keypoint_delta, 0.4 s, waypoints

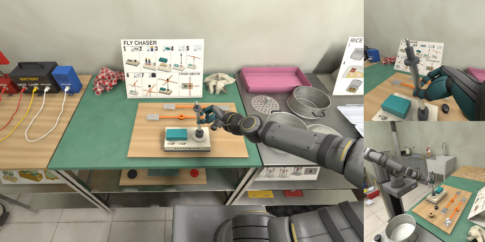R 71 513 430, -68 72 13, 7 -12 99, 2, tips 20 29 106, 19 52 104, 5 37 62. Base. Head 1 50. Camera 698, 0 77 64, 100 0 0

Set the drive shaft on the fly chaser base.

R515510515488486491487490482t501510497i499492497m500500500 E500500
